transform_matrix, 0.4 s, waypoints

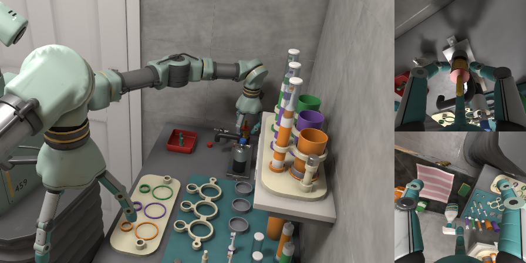R 360 -162 396, 0 0 -100, 0 100 0, 142, tips 0 -82 147, 71 41 147, -71 41 147. L 431 710 94, 0 0 -100, 96 26 0, 44, tips 0 30 147, 26 -15 146, -26 -15 147. Base. Camera 669 -507 841, -28 80 -53, 93 37 7
right matrix: -1.000 0.002 -0.004 0.360 0.002 1.000 0.000 -0.162 0.004 0.000 -1.000 0.396; gripper: 0.142; thumb: 0.000 -0.082 0.147; index: 0.071 0.041 0.147; middle: -0.071 0.041 0.147
left matrix: -0.263 0.965 -0.003 0.431 0.965 0.263 -0.003 0.710 -0.002 -0.003 -1.000 0.094; gripper: 0.044; thumb: 0.000 0.030 0.147; index: 0.026 -0.015 0.146; middle: -0.026 -0.015 0.147
base: 0.000 0.000 0.000

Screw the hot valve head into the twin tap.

right matrix: -1.000 0.002 -0.003 0.360 0.002 1.000 0.001 -0.162 0.003 0.001 -1.000 0.396
left matrix: -0.972 0.237 0.000 0.431 0.237 0.972 -0.003 0.711 -0.001 -0.003 -1.000 0.095; index: 0.025 -0.015 0.146
